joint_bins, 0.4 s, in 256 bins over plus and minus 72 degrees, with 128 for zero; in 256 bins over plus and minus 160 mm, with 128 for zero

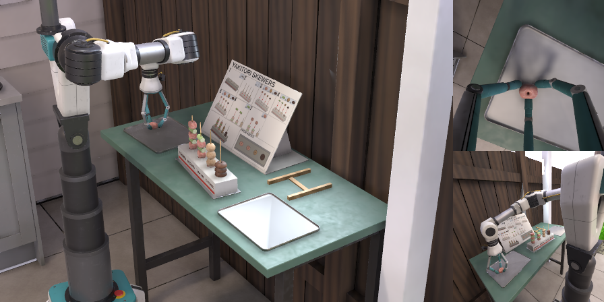R joints 84 -18 -111 68 -89 70 -12, 362 281 18, 0 0 -100, 15 -99 0, 28, tips 0 -21 199, 18 10 200, -17 10 200. Torso joints 468. Base. Camera -357 -2137 1156, 35 82 -45, 92 -40 -1

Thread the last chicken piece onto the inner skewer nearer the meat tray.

128 128 128 128 128 128 128 17 128 130 127 124 125 126 133 126 126 128 128 128 128
